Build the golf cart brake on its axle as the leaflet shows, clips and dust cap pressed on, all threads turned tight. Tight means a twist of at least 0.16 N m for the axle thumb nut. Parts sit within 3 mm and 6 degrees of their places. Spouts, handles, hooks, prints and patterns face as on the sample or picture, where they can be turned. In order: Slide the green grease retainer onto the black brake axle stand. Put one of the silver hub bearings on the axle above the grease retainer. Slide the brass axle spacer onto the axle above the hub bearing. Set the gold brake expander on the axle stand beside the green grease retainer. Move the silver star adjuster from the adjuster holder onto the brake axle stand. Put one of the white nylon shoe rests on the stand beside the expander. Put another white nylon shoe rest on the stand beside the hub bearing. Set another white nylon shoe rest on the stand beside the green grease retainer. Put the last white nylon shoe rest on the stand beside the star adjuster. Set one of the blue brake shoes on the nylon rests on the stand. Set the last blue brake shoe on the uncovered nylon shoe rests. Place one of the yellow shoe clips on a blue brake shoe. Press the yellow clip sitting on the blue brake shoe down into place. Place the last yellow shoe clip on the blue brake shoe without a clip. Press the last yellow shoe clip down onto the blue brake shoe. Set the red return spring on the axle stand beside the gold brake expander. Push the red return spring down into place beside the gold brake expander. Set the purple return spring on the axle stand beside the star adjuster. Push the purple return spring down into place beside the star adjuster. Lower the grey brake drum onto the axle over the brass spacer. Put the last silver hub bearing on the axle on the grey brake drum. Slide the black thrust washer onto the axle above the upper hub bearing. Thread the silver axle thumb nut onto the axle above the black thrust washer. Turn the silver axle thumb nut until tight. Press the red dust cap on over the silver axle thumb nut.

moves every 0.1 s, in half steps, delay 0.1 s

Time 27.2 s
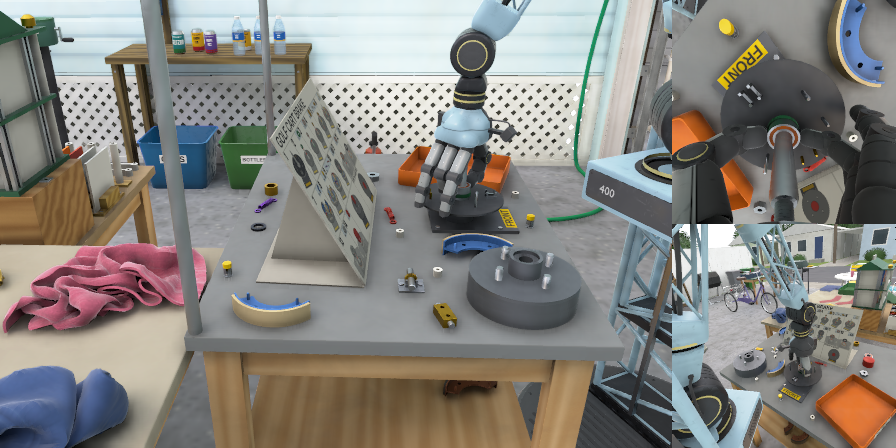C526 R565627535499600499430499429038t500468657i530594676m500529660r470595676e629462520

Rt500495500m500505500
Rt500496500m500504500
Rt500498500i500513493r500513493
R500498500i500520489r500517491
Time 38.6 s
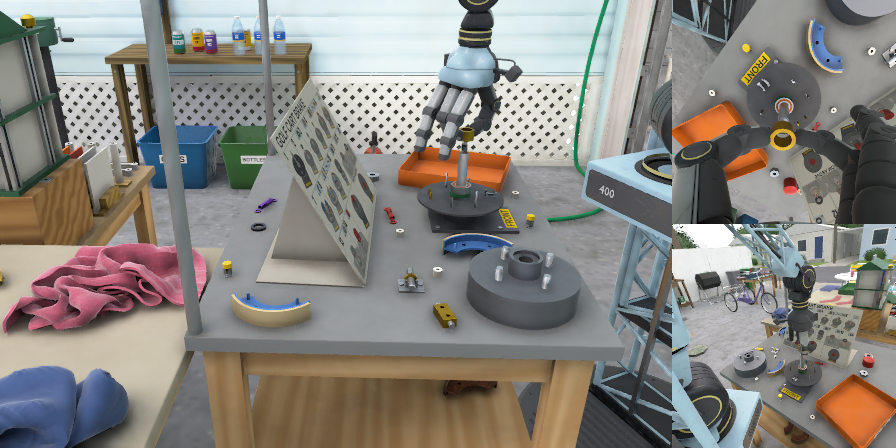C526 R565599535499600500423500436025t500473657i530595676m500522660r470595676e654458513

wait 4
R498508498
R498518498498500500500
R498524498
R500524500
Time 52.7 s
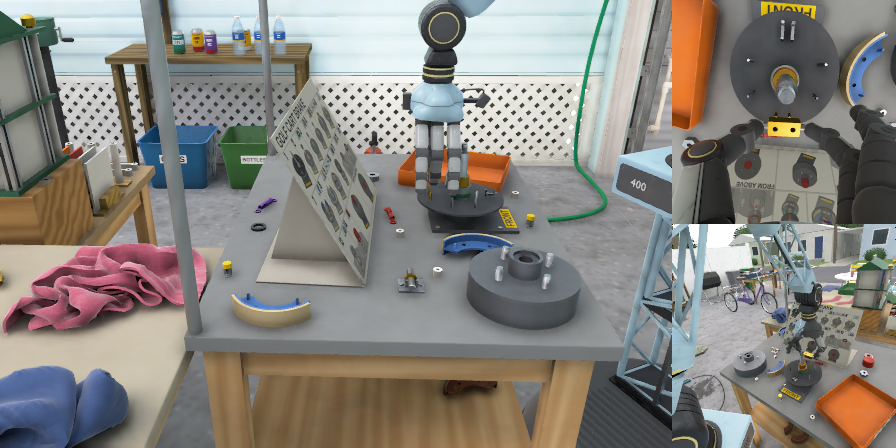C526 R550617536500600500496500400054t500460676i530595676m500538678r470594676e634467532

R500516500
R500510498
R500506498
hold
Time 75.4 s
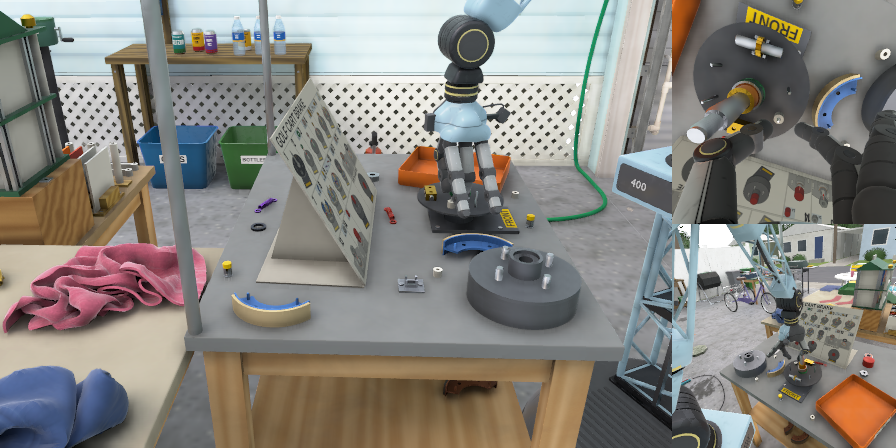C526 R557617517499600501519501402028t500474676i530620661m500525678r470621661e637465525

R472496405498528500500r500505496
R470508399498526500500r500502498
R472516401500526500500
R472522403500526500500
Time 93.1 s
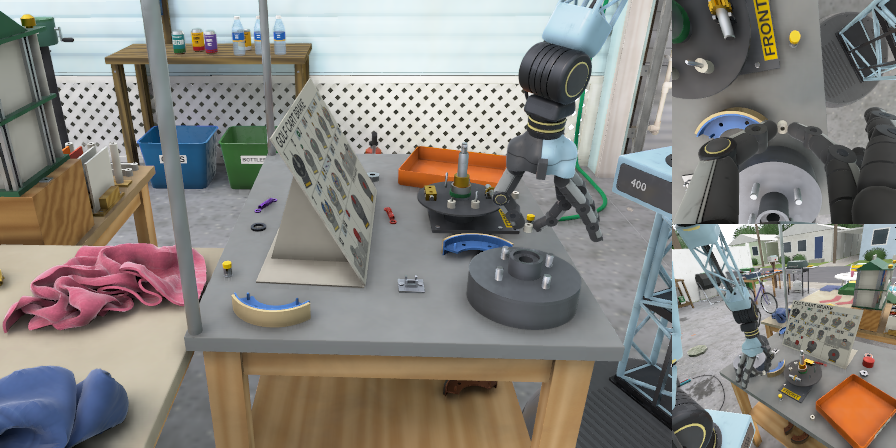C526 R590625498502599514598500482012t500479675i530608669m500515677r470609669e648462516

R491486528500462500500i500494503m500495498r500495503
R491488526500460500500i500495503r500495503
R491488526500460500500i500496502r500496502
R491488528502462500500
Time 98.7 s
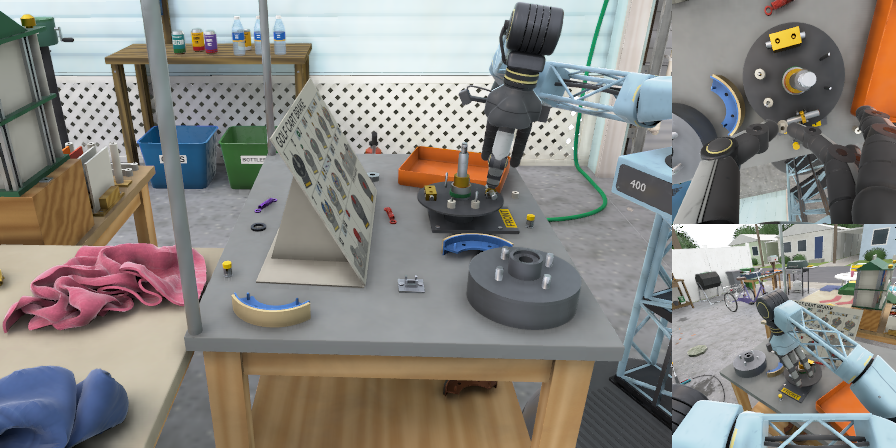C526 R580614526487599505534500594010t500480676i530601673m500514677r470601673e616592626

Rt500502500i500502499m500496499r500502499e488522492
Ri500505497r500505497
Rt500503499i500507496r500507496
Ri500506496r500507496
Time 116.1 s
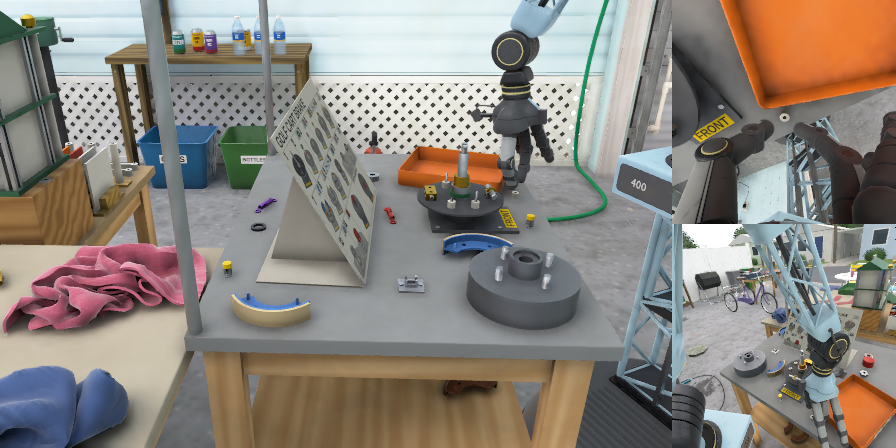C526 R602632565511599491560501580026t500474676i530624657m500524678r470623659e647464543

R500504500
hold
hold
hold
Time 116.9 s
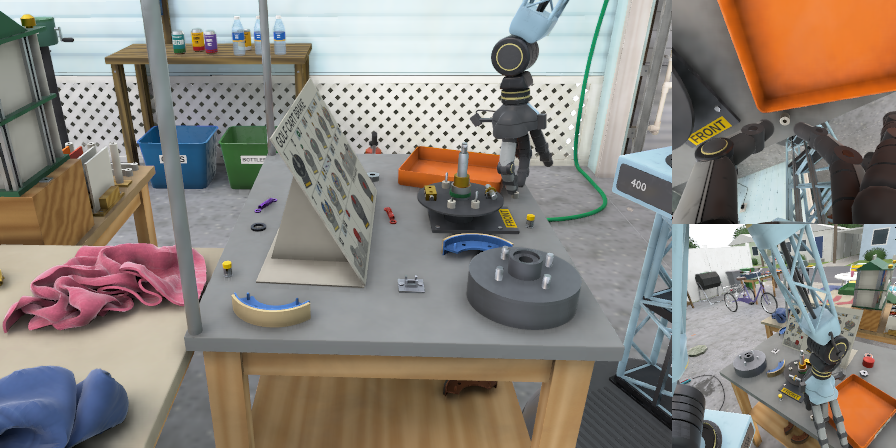C526 R603636565511599491559501581026t500474676i530624657m500524678r470623659e644466545

R500524500e483510519
R500516500e488506512
Re494502506
hold
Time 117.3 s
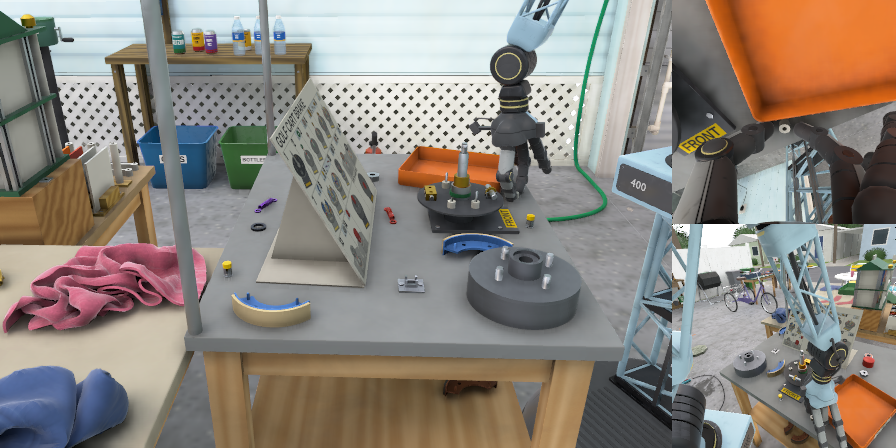C526 R602639565511599491559501581026t500474676i530624657m500524678r470623659e641467547

R500504500
hold
Rt500502500m500498500r500502498
Rt500505500m500495500
hold
Rt500505500m500495500
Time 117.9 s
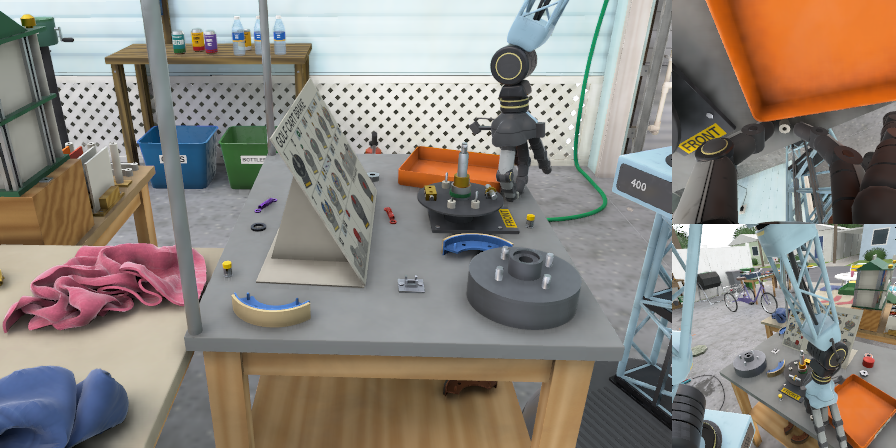C526 R602639565510599491559501581023t500475676i530624657m500521678r470622660e642467547

Rt500506500m500495500
Rm500495500
Rt500506500m500495500
Rt500506500m500494500
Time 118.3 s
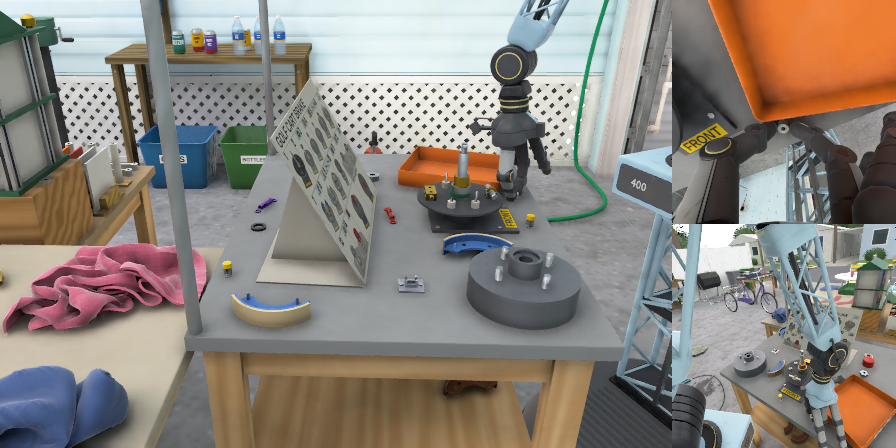C526 R602639565510599491559501581014t500479676i530624657m500516678r470622660e642467547

Rt500503499m500497499
Rt500505498i500496504m500493497r500500499
R502504500t500506497i500493506m500492496r500496503
R502494500t500507498i500493506m500491497r500494505
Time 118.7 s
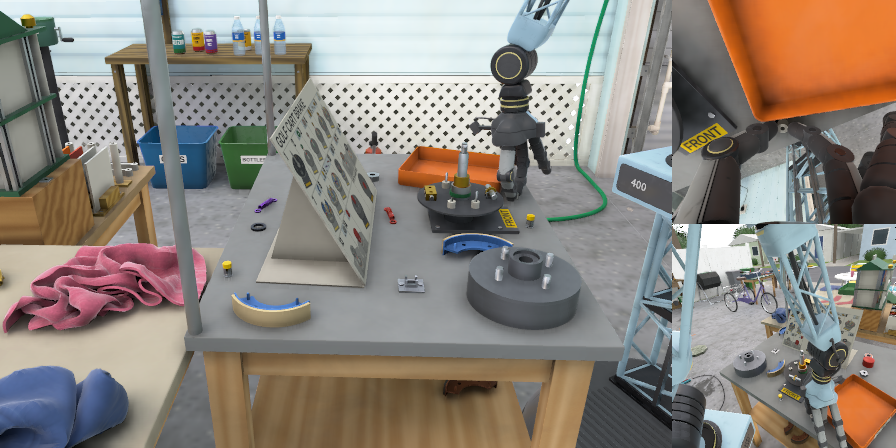C526 R602639565510599491559502581011t500479676i530623658m500514678r470620661e642467547

R502478500t500507498i500492506m500492497r500495504
R498456494i500492506r500497502
R495440482i500492506
R484436455500498500500i500492505r500499501
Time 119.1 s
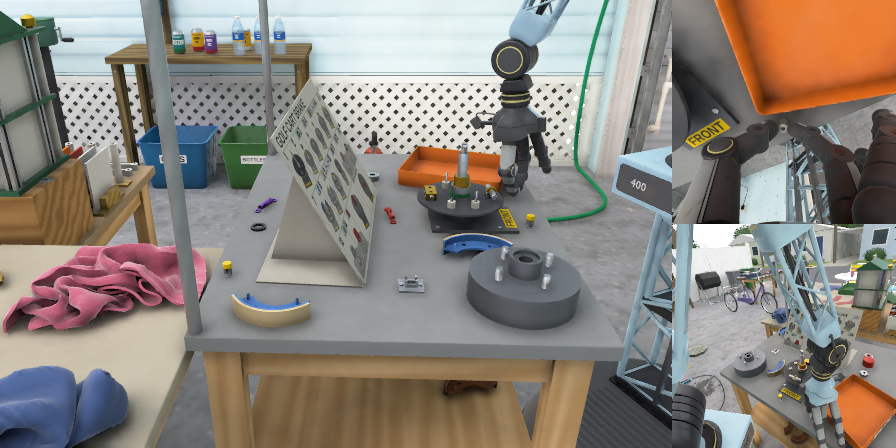C526 R602633564510599491559501581010t500480676i530614666m500514678r470611668e649464541

R475442435500496500500i500493504
R466454439500492498500
R464464457500488498500i500494503
R465474475498478500500i500494503
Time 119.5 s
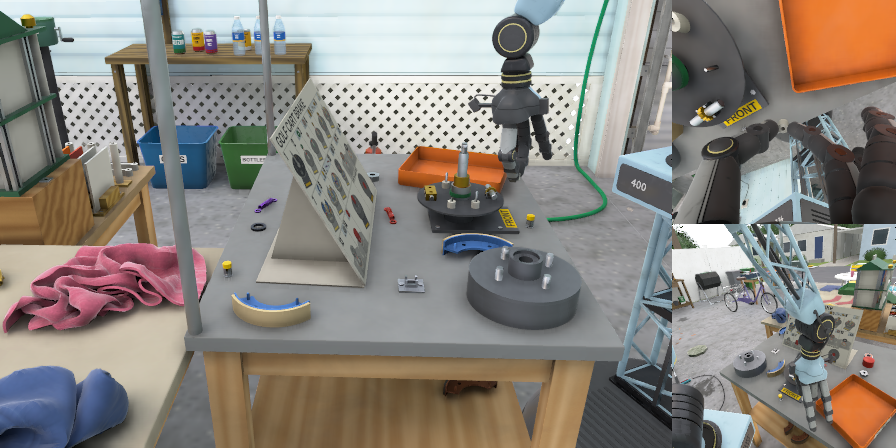C526 R597621552511599493555500583010t500480676i530606671m500514678r470611668e655461532

R467478483498470500500
R468480489498464500500i500498501m500492497
R466480493500462500500
R464480495500462500500
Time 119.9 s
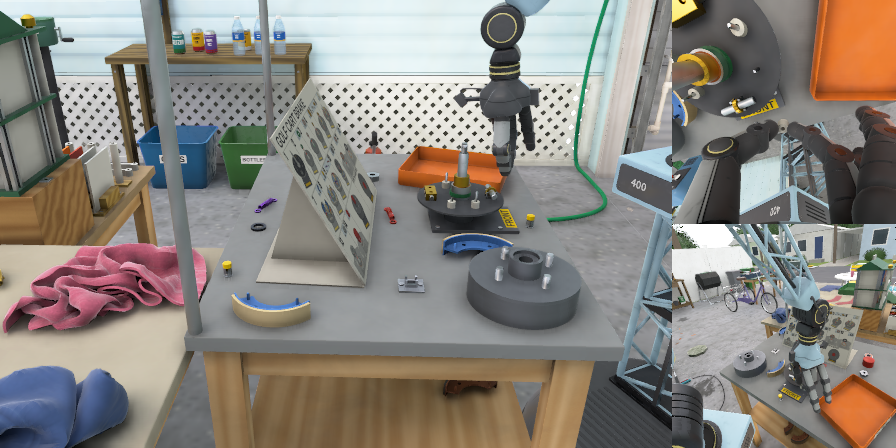C526 R590616549513599495535500594010t500480676i530601673m500514678r470611668e654461531

R462480495500464500500
R462480497500464500500
R466482497498464500500
R466484497500464502500
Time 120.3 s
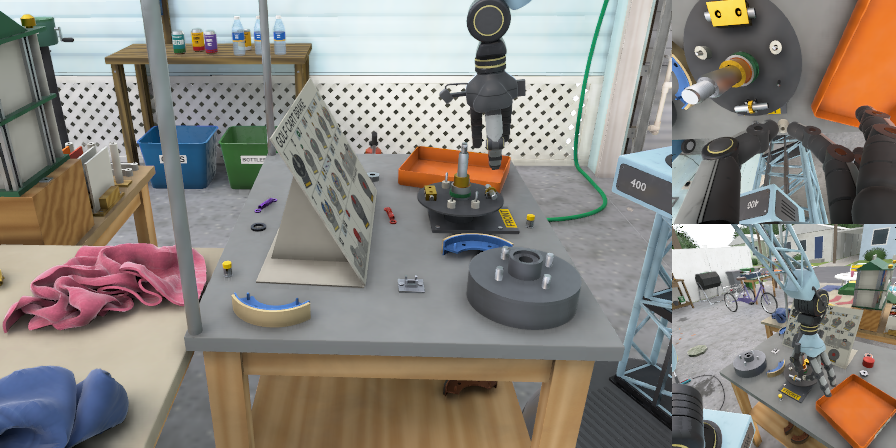C526 R582612548514599499509500600010t500480676i530601673m500514678r470611668e652462531

R466488499500464502500
R470492497500464500500e488504512
R474498497500464500500
R476504499500464500500
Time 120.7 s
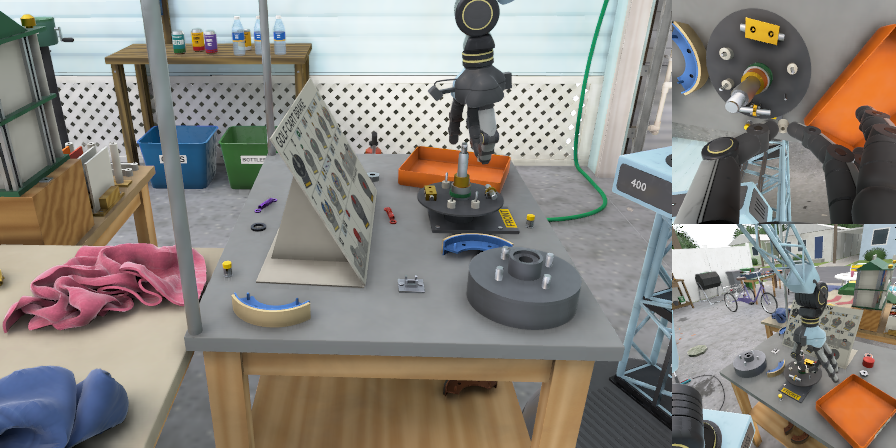C526 R575610547513599502482500598010t500480676i530601673m500514678r470611668e649462533

R480510497500464500500
R486520497500466500500
R492526500500472502500
R498524500500484502500
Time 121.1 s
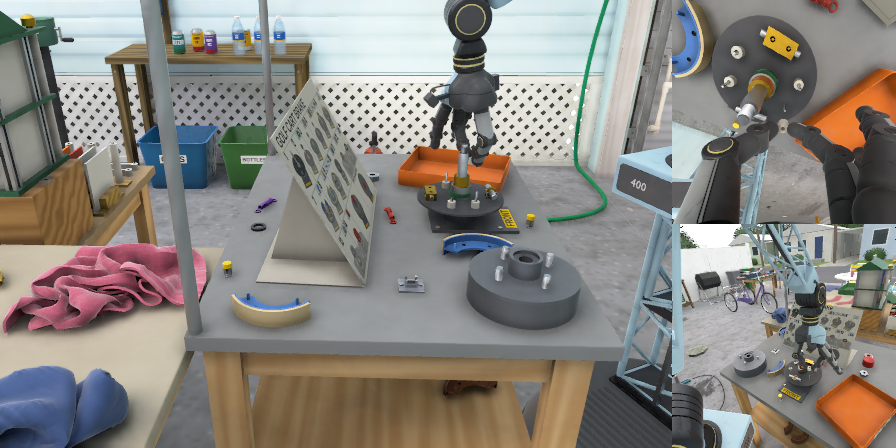C526 R572613547512599506457500590010t500480676i530601673m500514678r470611668e645464535

R500520500
R500516500t500505498m500493497
R500512500500500500500i500503498m500495498r500502499
Ri500506497r500503497
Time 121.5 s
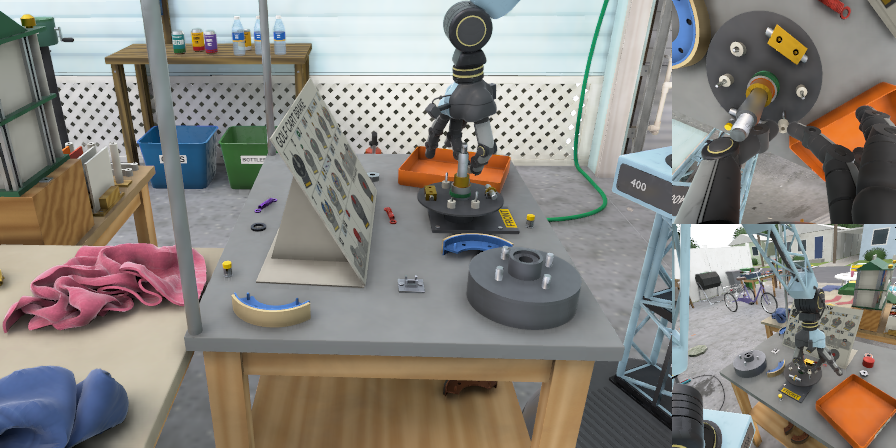C526 R571617547511599506453500588011t500480676i530601673m500514678r470611668e643465536

R502502500t500504499i500507496r500504497
Ri500506497m500494498
hold
Ri500503498r500504497
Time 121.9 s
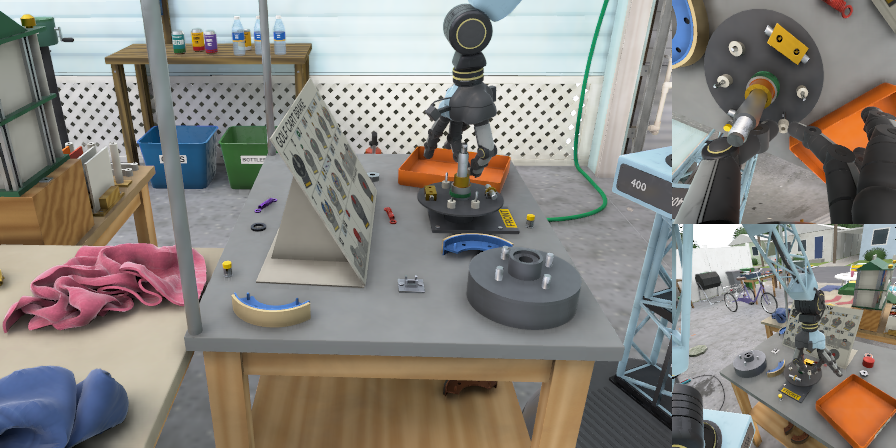C526 R572618547512599506453500588011t500480676i530608669m500515678r470613667e642465536

R500500500
hold
hold
R498508502496500496500
R496514502492500494500
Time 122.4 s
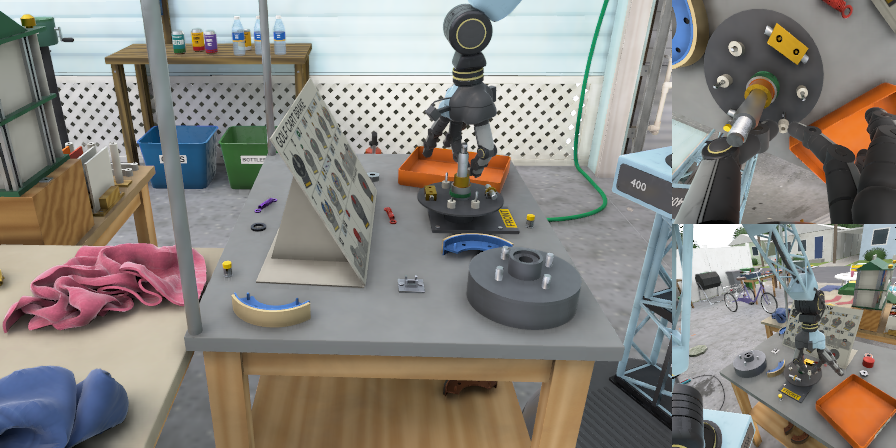C526 R572618547512599506453500588011t500480676i530610668m500515678r470616664e641465537

R496518502492500496500
R498516502
R500518500
R500524500
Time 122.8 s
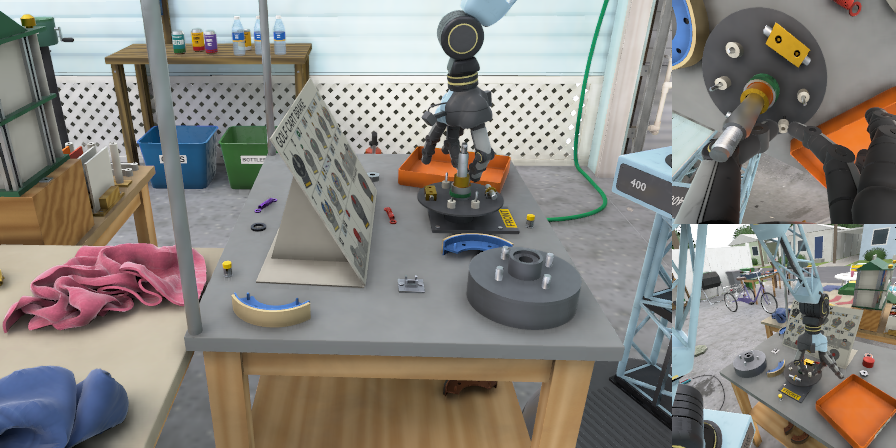C526 R571621547514599502453505588011t500480676i530610668m500515678r470616664e637467540

R500522500
R500516500
R500510500
hold
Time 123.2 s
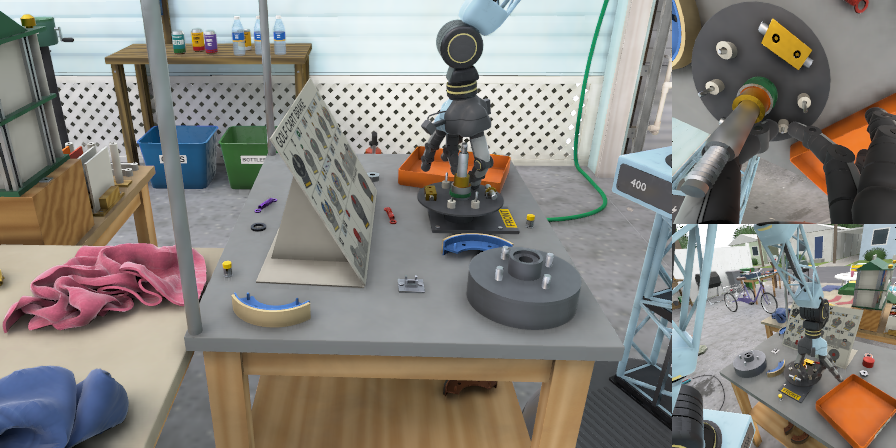C526 R571625548514599502453505588011t500480676i530610668m500515678r470616664e635468541

hold
Rt500502499m500497499
Rt500501500m500499500
Rt500499500m500501500
hold
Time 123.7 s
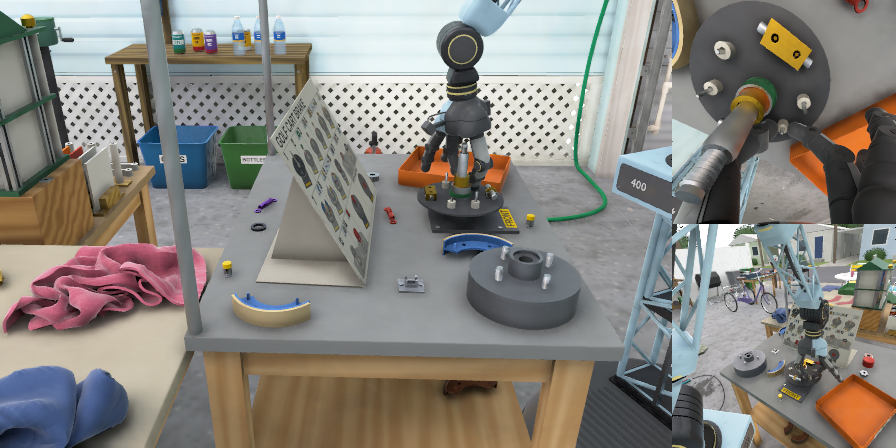C526 R571625548514599502453505588012t500480677i530610668m500515678r470616664e635468541

Rt500499500m500502500
Rt500498500m500502500
Rt500494500i500501499m500507501
Ri500508495m500508501r500504496
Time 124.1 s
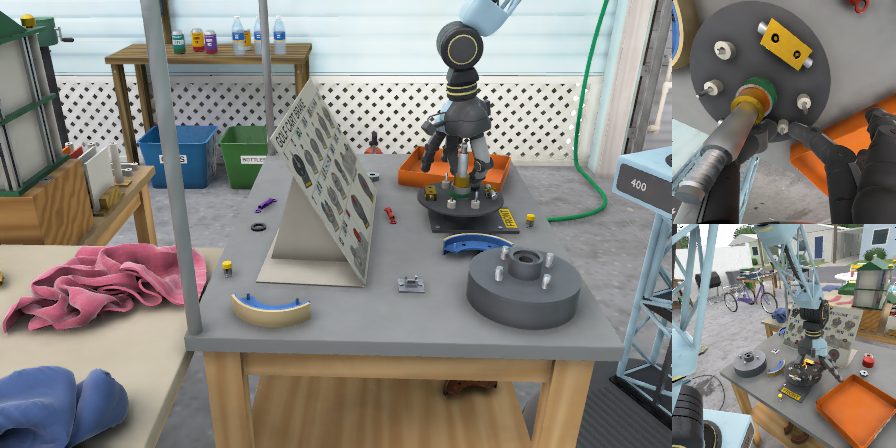C526 R571625548514599502453505588015t500478676i530610668m500516677r470616664e635468541

Rt500495499i500511492m500509501r500506495
Ri500511492m500508501
R500494500t500500499i500507494m500508501r500505496
R500482500t500502500i500505496m500507502r500505495
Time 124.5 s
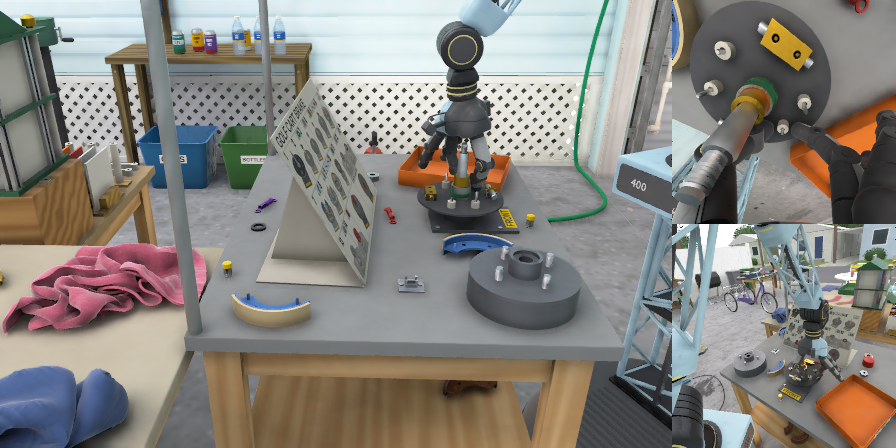C526 R571625547514599502453505588026t500474676i530622660m500523677r470621660e635468540

R502464498500492500500t500503500i500503497m500498501
R502450498502478502500t500504500r500503497
R504442498502466504500m500494499
R504442496502462506500t500503499i500501499m500495498r500504496
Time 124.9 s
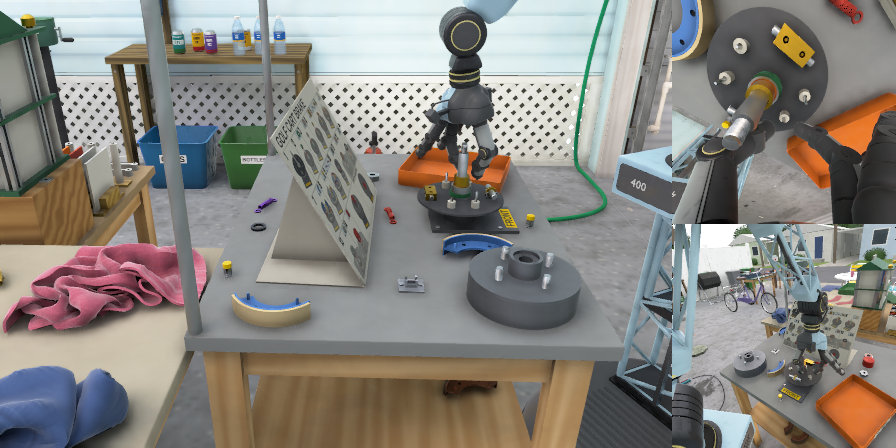C526 R571616547512599505441503581021t500477676i530621661m500522678r470620661e643464536

R506444494502462506500t500501500i500504496m500498499r500504496
R510448490502462504500t500501500i500504496m500497500
R512454488502462504500t500503499i500501499m500494498r500501499
R515460487502462504500i500497502r500498502
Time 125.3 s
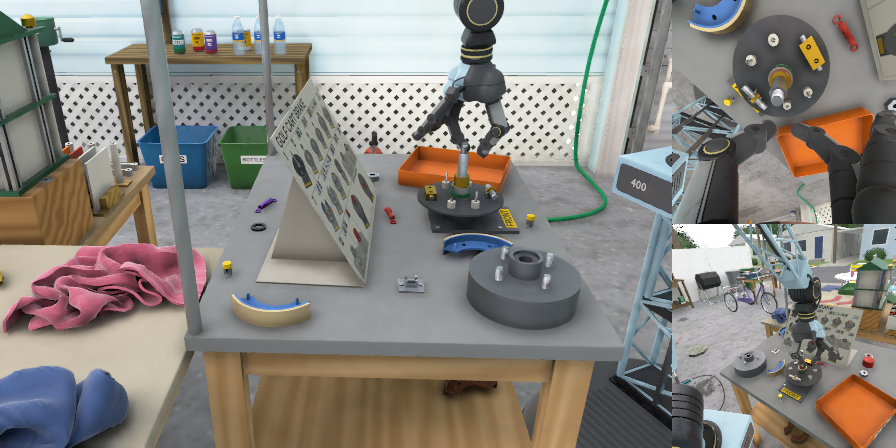C526 R573605546506599509421499561016t500478675i530619662m500518677r470619662e656460529

R521468481500462504500t500500501i500503497m500502501r500503497
R529480473500462504500i500507494r500508493
R531490465500462506500i500512490r500506494
R530498455500462506500i500509492r500504496
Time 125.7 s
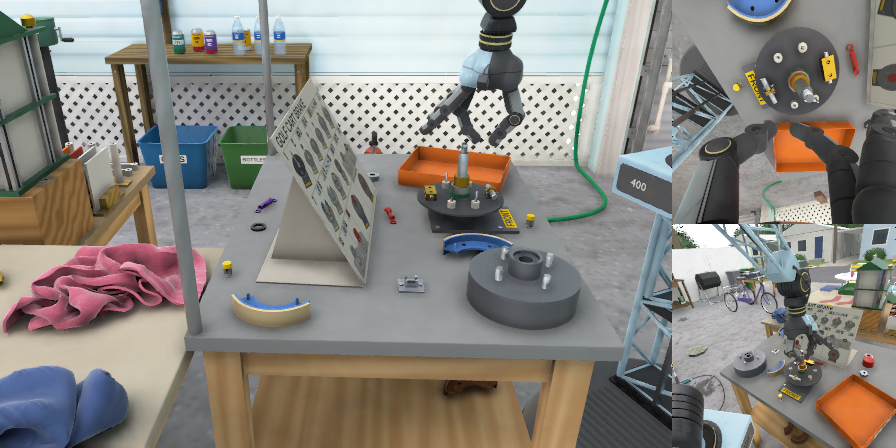C526 R578600540499599510407496536017t500478676i530621660m500519678r470623658e668458522

R522500451498462506500i500504496
R512502448498462504500
R506504446496462504500i500502498
R500504444496462504500i500504496
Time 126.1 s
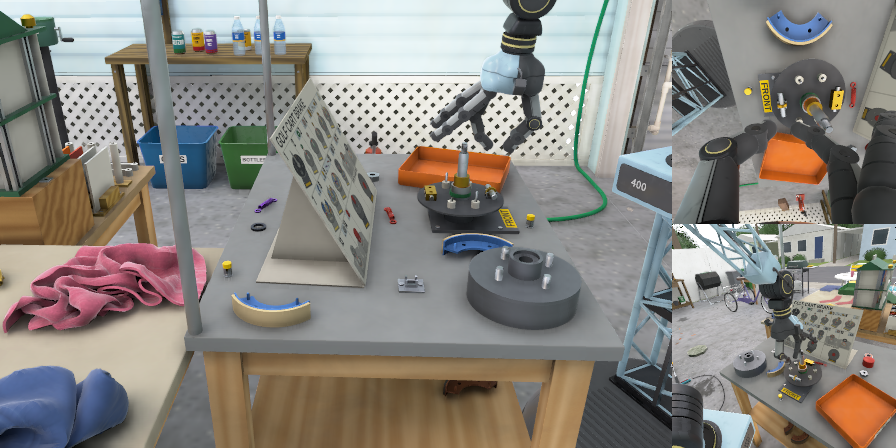C526 R581600529493599508401492509018t500478676i530622660m500519678r470624657e675458517

R496504444496462504500
R490502444496462504500
R488506445496462504500
R488510447496462506500i500503497
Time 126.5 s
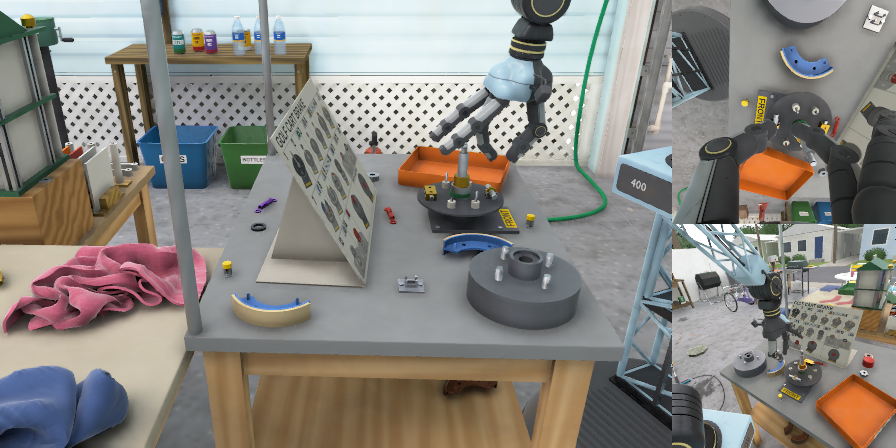C526 R580601517489599503402490481018t500478676i530622659m500519678r470624657e676458516

R488516453494462506500
R490520460494462504500
R491528466496460504500i500503497
R493534472496460504500
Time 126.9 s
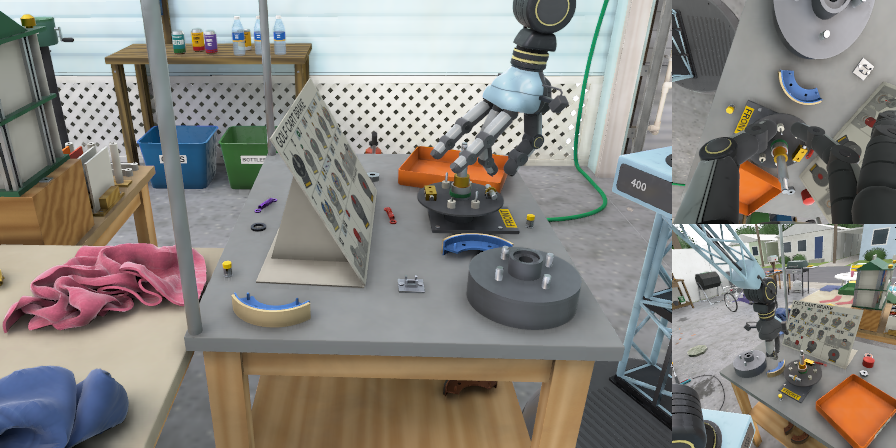C526 R577605508486599497412486454018t500478676i530621660m500519678r470624657e672458517

R495538478494462504500
R495540482494462502500
R495546486494462502500i500503497
R496550490494462502500e438510538
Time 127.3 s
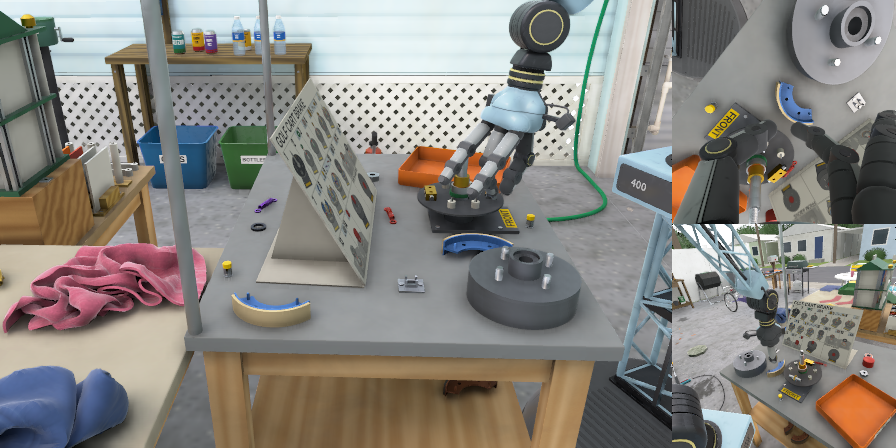C526 R576614504486598489429482432018t500478676i530620661m500519678r470624657e661459521

R498552494494464502500
R500554498494466502500i500503497
R498548498496476502500
R498532498i500503497
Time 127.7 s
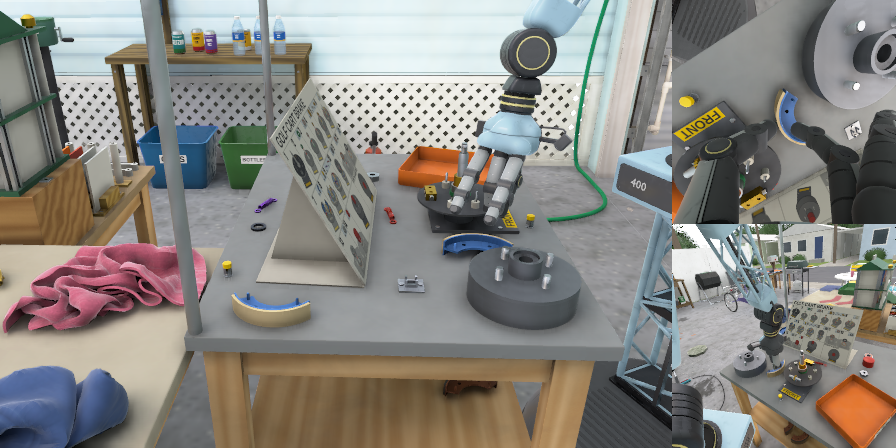C526 R576625503489598483447479418018t500478676i530619662m500519678r470624657e648462530

R500520498i500506495
R502514500500500500500
R500508502
R500504502
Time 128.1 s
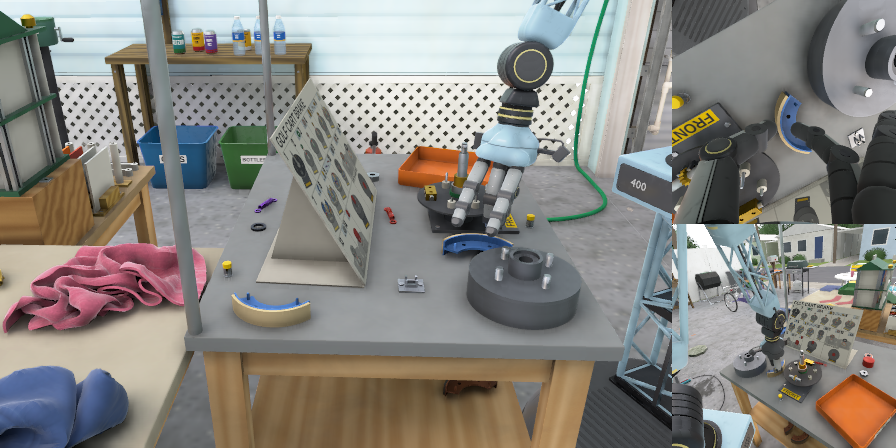C526 R576628503489598482448479417018t500478676i530623658m500519678r470624657e644463532

R500502500
R500502500
hold
hold
hold
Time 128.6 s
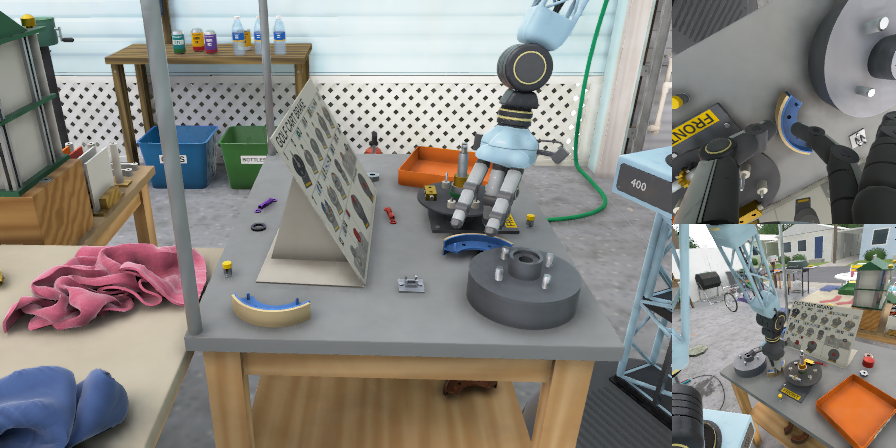C526 R576629503488598482448479417018t500478676i530624657m500519678r470624657e644464532

R500508500
R500518500
R500526500
R500526502
R502522500
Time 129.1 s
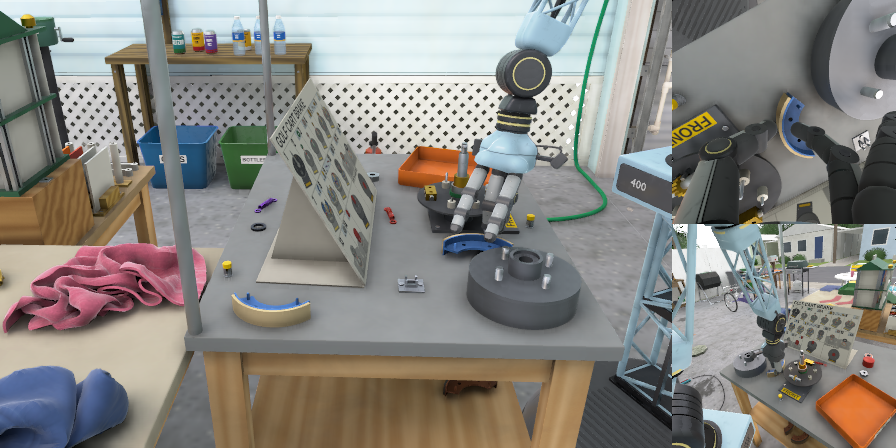C526 R576633503489598482448479417018t500478676i530624657m500519678r470624657e639466533

R500516500
hold
R500504500
hold
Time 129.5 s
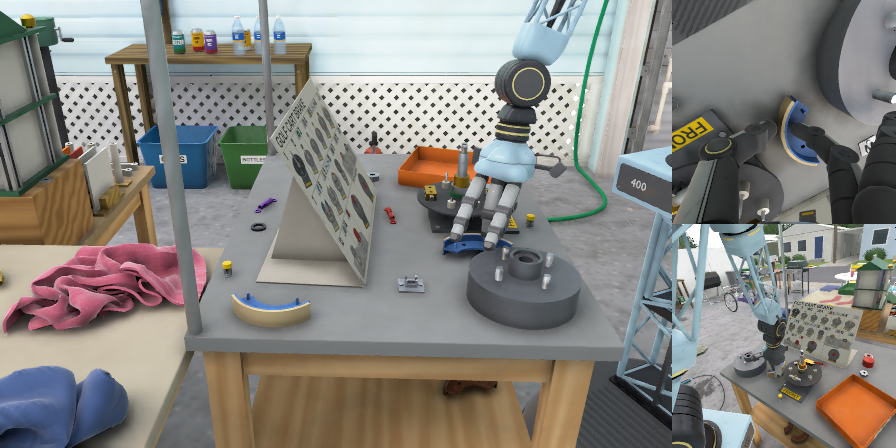C526 R576635503489598482448479418018t500478676i530624657m500519678r470624657e636466534

hold
Rt500503500m500498500
Rt500506500m500495500
hold
Rt500506500m500495500
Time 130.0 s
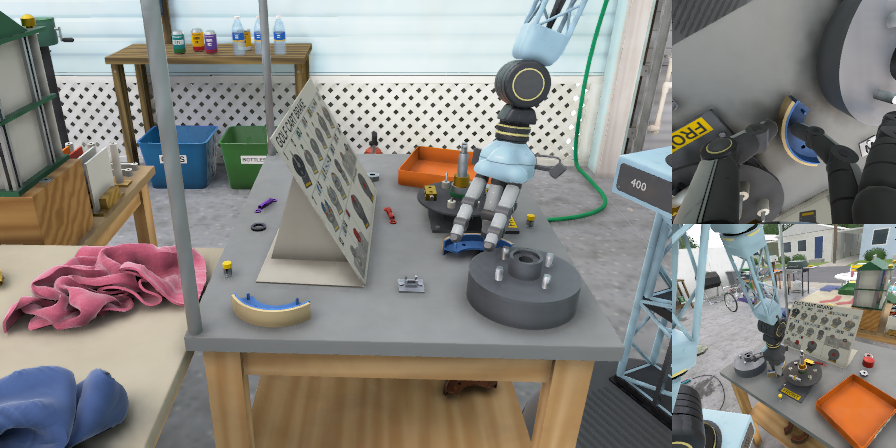C526 R576636503488598482448479417012t500481676i530624657m500517678r470624657e636467534

Rt500506500m500494500
Rt500506500
Rt500500499m500494500
Rt500500499m500493499
